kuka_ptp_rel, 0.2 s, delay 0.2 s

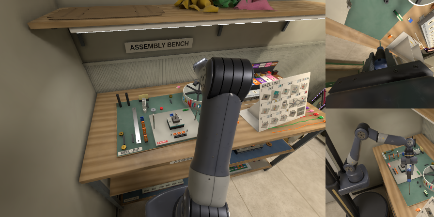R joints 22 38 69 -35 78 -67, 483 -302 208, -24 -51 -83, 82 -56 10, 31. Torso joints 519. Base. Camera 21 133 688, 69 -18 -70, -25 -97 0

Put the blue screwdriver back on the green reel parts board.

PTP_REL {A1 0.27, A2 2.10, A3 2.12, A4 -1.10, A5 -3.65, A6 1.73}
GRIP(21.7)
